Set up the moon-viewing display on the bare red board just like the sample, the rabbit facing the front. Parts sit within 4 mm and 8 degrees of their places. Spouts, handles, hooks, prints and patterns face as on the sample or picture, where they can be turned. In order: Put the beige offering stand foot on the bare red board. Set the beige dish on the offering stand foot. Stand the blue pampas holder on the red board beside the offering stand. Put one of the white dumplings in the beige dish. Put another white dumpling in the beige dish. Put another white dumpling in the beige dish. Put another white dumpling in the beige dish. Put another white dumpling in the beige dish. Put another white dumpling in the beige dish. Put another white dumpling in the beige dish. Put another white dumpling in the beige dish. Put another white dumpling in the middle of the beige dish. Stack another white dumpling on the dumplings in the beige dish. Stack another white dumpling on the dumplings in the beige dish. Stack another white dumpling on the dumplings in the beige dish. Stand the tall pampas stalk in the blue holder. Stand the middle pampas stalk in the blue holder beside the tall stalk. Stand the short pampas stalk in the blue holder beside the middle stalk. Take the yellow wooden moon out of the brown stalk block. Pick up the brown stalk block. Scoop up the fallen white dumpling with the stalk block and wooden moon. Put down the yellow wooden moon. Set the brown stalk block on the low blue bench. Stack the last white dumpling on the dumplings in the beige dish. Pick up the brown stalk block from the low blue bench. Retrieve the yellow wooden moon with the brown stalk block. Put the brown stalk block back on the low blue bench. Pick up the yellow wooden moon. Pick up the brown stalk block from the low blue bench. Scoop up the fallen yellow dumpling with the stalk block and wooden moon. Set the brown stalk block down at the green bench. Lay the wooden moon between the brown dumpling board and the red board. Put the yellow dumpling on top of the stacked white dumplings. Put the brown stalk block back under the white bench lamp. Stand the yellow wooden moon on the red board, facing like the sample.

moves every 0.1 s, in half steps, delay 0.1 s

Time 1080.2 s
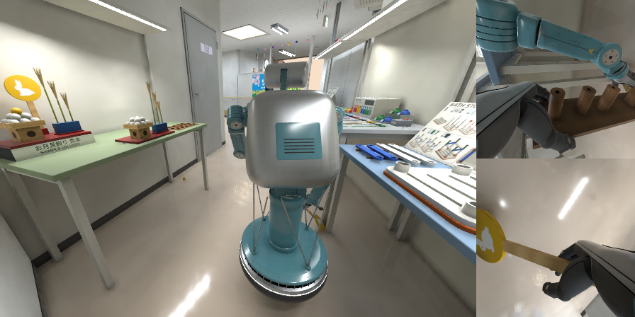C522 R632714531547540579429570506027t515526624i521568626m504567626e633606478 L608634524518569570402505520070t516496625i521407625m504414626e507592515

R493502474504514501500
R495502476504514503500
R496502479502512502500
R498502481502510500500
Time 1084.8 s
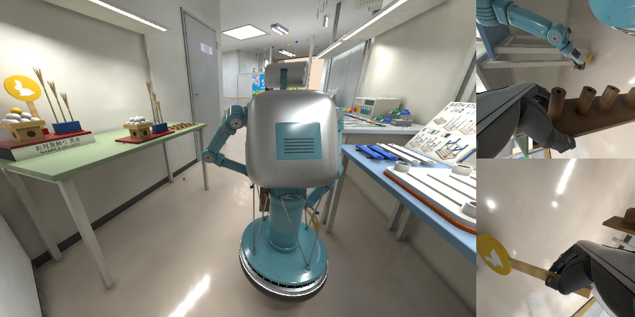C522 R626709523558541570425561527002t516537624i520555626m504554625e634606466 L548655523503568573400506499070t516496625i521407625m504414626e458589494

R476480520511514504500 L428530494500492500500e465482471
R475478522513514505500 L428528494500492500500e469482473
R475480522513512507500 L428530494500490500500t500479499i499517500e472484476
R473480521511512506500 L428530494500490500500e476484479
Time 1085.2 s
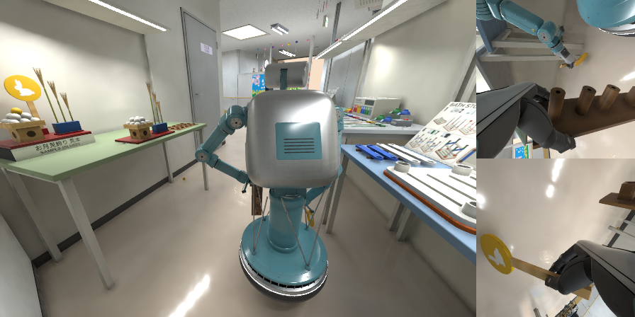C522 R622705527563538568426555538002t516537624i520555626m504553625e631606465 L533662521499569573400506493070t516496625i521407625m504414626e451586488

R475478522511514504500 L428528492500490500500
R475478522511514504500t501521492m501494497 L428528492500492500500
R475480522511514506500 L428530494500492500500
R475480522513514507500 L428530494500492500500
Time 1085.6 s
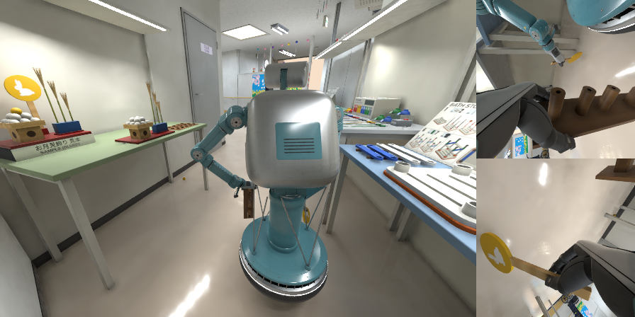C522 R616700532568535564428548550002t516537624i520555626m504553625e627607465 L517668520495569573401506487070t515496625i521407625m504414626e446583483

R476480520511512504500 L428528494500490500500
R478482516509510504500 L428528494500490500500
R485486513507508504500 L428530494500492500500e496496499
R492492509 L426530493500492500500
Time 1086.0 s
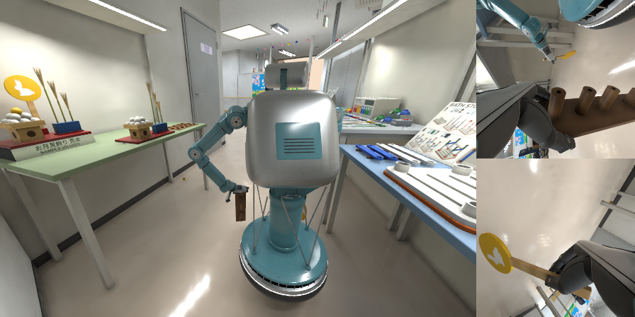C522 R612696536572534561431541560002t516537624i520555626m504554625e623607467 L502675518490569572402507480070t515496625i521407625m504414626e444581480

R498498502502502500500 L430528494500492500500
L444522493500492500500
R500500500 L462516496500494500500
L480508498
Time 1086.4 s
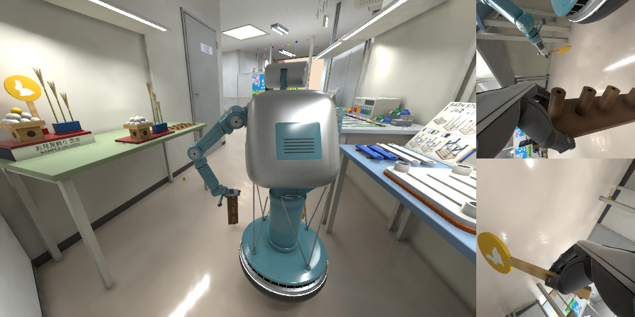C522 R610695537573533560432539562002t516537624i520555626m504554625e621607467 L488681517487569572403507475070t515496625i521407625m504414626e444581480

hold
Rt500521492i500485494
L500498500
hold
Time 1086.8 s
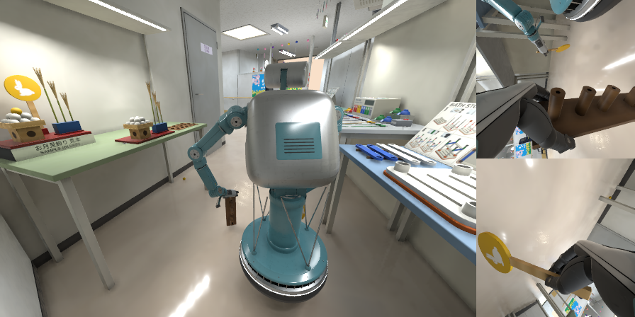C522 R610695537573533560432539562002t516537624i521555626m504554625e621607467 L485682517486569571404507474070t515496625i521407625m504414626e444581479

hold
Ri498487495 B502503497
B507511488
B513523477
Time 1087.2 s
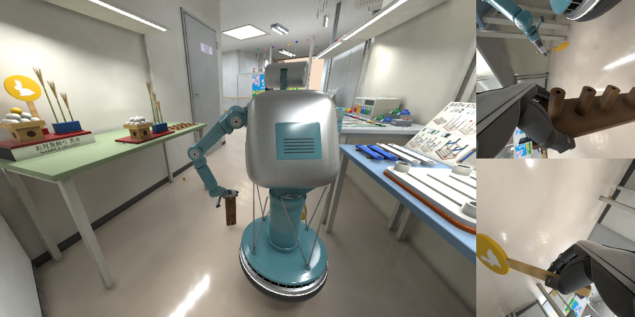C522 R610695537573533559432539562003t516537624i523554626m504554625e621607468 L485682517486569571404507474070t515496625i521407625m504414626e444581480

B520534465
B526543456
B530548450
B532551447
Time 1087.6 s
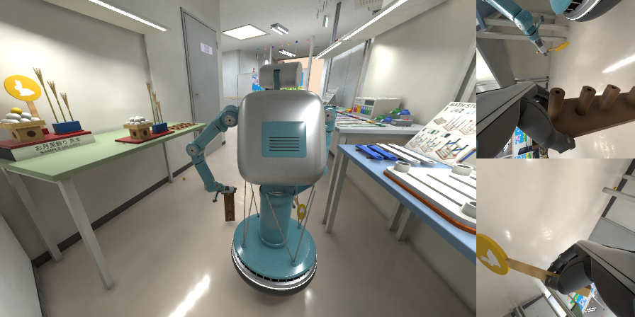C522 R608695539579533552438539569003t516537624i523554626m504554625e611607469 L481682532493569572402507484070t515496625i521407625m504414626e436581499

B532550447
B530547450
B526541456
B520533465
